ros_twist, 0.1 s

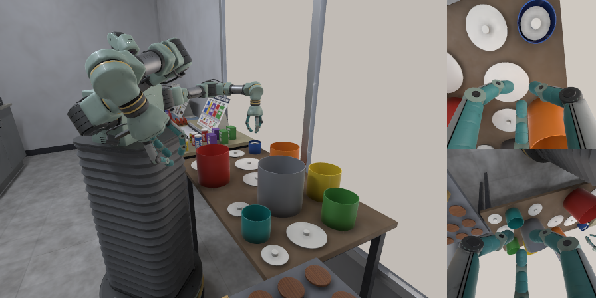R 429 -310 364, 17 47 -87, -14 88 45, 28, tips 0 -22 146, 19 11 147, -19 11 147. L 423 579 187, 0 -2 -100, 50 87 -1, 27, tips 0 21 146, 19 -11 147, -18 -11 146. Base. Camera 772 -801 589, -35 87 -34, 93 36 -3

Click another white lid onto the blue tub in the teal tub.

right_twist: {linear: {x: -0.010, y: 0.007, z: 0.006}, angular: {x: 0.00, y: 0.00, z: 0.00}}
right_gripper: {position: 0.029}
right_thumb: {thumb_x: 0.000, thumb_y: 0.000, thumb_z: 0.000}
right_index: {index_x: 0.000, index_y: 0.000, index_z: 0.000}
right_middle: {middle_x: 0.000, middle_y: 0.000, middle_z: 0.000}
left_twist: {linear: {x: -0.008, y: 0.006, z: 0.000}, angular: {x: 0.00, y: 0.00, z: 0.00}}
left_gripper: {position: 0.027}
left_thumb: {thumb_x: 0.000, thumb_y: 0.000, thumb_z: 0.000}
left_index: {index_x: 0.000, index_y: 0.000, index_z: 0.000}
left_middle: {middle_x: 0.000, middle_y: 0.000, middle_z: 0.000}
cmd_vel: {linear: {x: 0.029, y: -0.025}, angular: {z: -0.04}}
